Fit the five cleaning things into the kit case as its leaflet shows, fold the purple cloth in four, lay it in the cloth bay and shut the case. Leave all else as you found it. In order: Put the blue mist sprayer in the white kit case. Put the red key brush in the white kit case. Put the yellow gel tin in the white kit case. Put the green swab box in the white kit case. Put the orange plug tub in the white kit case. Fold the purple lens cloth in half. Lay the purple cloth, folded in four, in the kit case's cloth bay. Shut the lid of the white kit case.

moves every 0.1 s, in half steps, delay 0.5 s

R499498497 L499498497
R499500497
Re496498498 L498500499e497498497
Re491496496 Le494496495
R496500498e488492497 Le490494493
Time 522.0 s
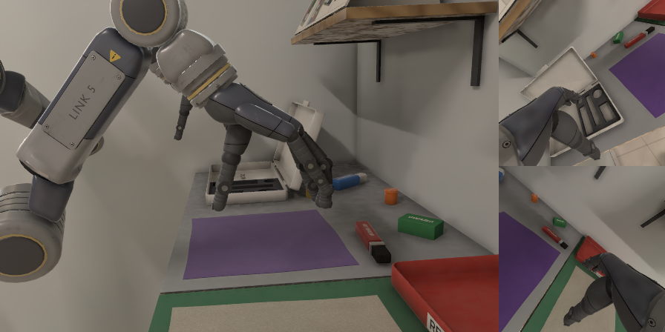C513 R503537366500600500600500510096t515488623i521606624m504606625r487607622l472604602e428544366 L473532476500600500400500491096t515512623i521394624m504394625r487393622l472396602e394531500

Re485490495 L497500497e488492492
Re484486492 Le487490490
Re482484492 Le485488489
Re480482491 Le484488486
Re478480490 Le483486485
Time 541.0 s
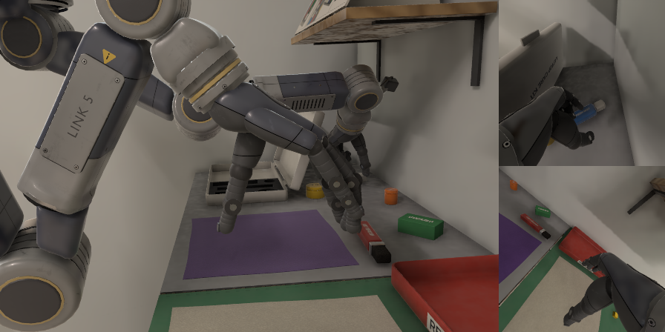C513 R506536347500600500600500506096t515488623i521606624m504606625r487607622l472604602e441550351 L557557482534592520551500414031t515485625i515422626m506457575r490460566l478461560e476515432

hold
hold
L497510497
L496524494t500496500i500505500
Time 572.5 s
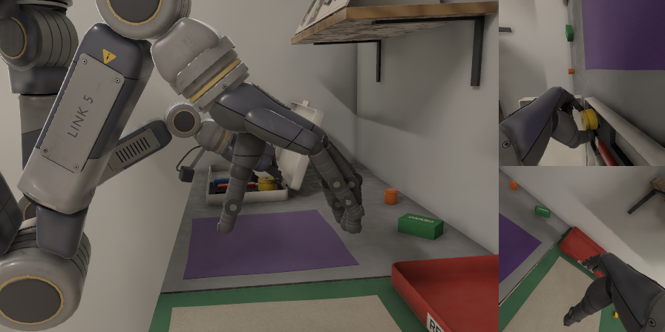C513 R506536347500600500600500506096t515488623i521606624m504606625r487607622l472604602e441550351 L506559471533567567410499544023t515481625i515429625m507455562r490458556l478458551e401557433

L498508499
L498508499
hold
L498500499
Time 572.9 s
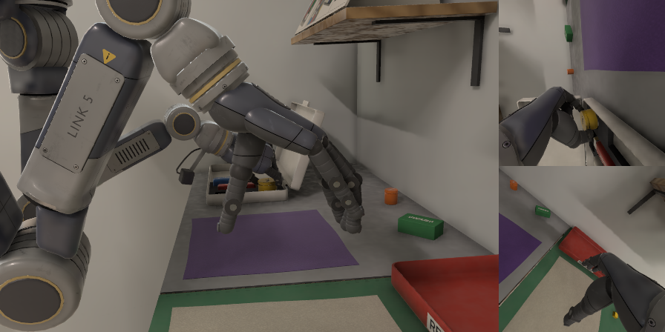C513 R506536347500600500600500506096t515488623i521606624m504606625r487607622l472604602e441550351 L506560471533567567410499544023t515481625i515429625m507455562r490458556l478458551e400557434

hold
hold
Lt500492499i501508499
Lt500501500i500501500
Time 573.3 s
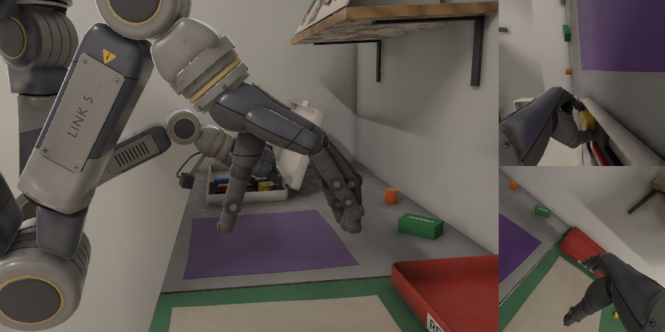C513 R506536347500600500600500506096t515488623i521606624m504606625r487607622l472604602e441550351 L506562471533567567410499544023t515481625i515429625m507455562r490458556l478458551e399557434

Lt500502500i500499500
Lt500503500i500497500
Lt500503500i500496500
Lt500503500
Lt500501500i500497500m500501504r500501502l500501502
Lt500499500m500501506r500502506l500501503
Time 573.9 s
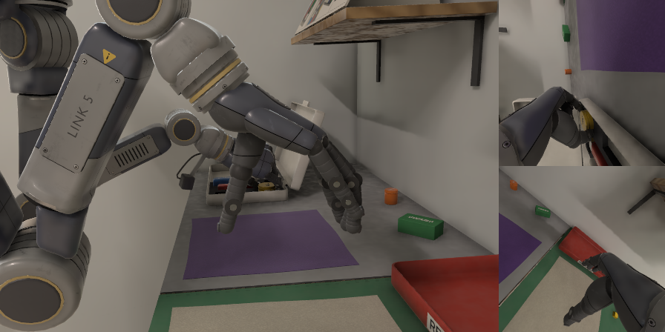C513 R506536347500600500600500506096t515488623i521606624m504606625r487607622l472604602e441550351 L506562471533567567410499544025t515482625i515429626m507455562r490458556l478458551e399557434

L498498499502500501500t500498500l500501503
Lm500500506l501502504
L497490497m500500506r500500502
L495478496r500500502l501501503
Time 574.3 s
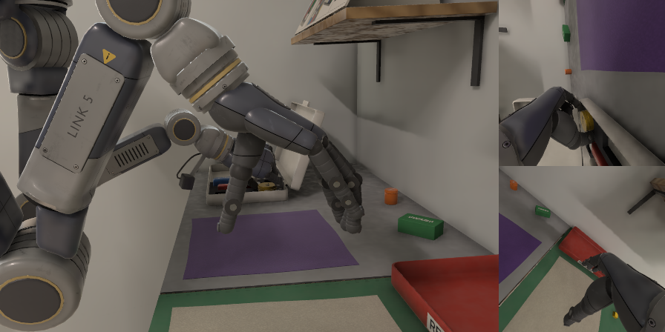C513 R506536347500600500600500506096t515488623i521606624m504606625r487607622l472604602e441550351 L506562471533567567410499544030t515485625i515425626m507455563r490458556l478458551e399557434

L496468483498504499500t500507500i500492500r500500502l500500502
L501460461497508501500t500516500i500484500r500500502l500500502
L513464436495514502500t500516500i500484500r500500502l500500502
L529480419495518502500
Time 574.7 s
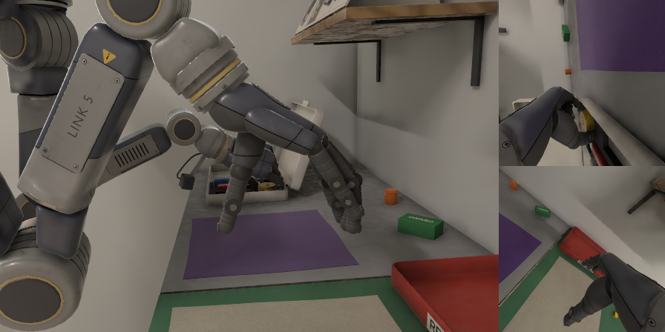C513 R506536347500600500600500506096t515488623i521606624m504606625r487607622l472604602e441550351 L506562471532566567410499544029t515484625i515423626m507456570r490460562l479460556e399557434

L547494413494518504500
L563498420493516506500
L575498427491512505500
L582498437492510503500m499500501e584484453
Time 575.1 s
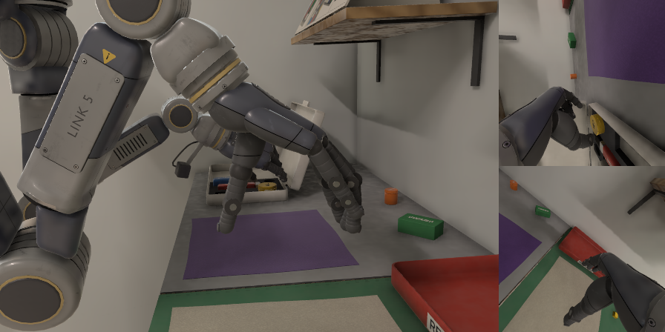C513 R506536347500600500600500506096t515488623i521606624m504606625r487607622l472604602e441550351 L507555465535567565412499548044t515493625i515412626m507456574r490460565l479461558e402557434

L585496440491510505500
L585496440491510507500
L585496442491508507500
L583498441488510508500
